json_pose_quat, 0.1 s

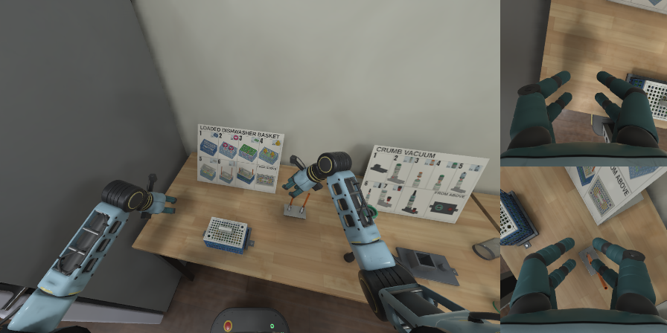R 535 -159 380, 30 34 -89, 76 -66 0, 24, tips 19 -20 131, 19 20 131, -19 20 131, -19 -20 131. L 460 316 355, 39 0 -92, 0 -100 0, 36, tips 19 26 131, 19 -26 131, -19 -26 131, -19 26 131. Base. Head 0 47. Camera 133 1 926, 68 0 -73, 0 -100 0
{"right": {"position": [0.535, -0.159, 0.380], "rotation": [0.098, -0.885, -0.403, -0.211], "gripper": 0.024, "thumb": [0.019, -0.020, 0.131], "index": [0.019, 0.020, 0.131], "middle": [-0.019, 0.020, 0.131], "ring": [-0.019, -0.020, 0.131]}, "left": {"position": [0.460, 0.316, 0.355], "rotation": [0.001, -0.980, 0.001, -0.198], "gripper": 0.036, "thumb": [0.019, 0.026, 0.131], "index": [0.019, -0.026, 0.131], "middle": [-0.019, -0.026, 0.131], "ring": [-0.019, 0.026, 0.131]}, "base": [0.000, 0.000, 0.000], "head": [0.000, 0.820]}

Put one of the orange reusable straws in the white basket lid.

{"right": {"position": [0.539, -0.163, 0.374], "index": [0.019, 0.021, 0.131], "middle": [-0.019, 0.021, 0.131]}, "head": [0.002, 0.820]}
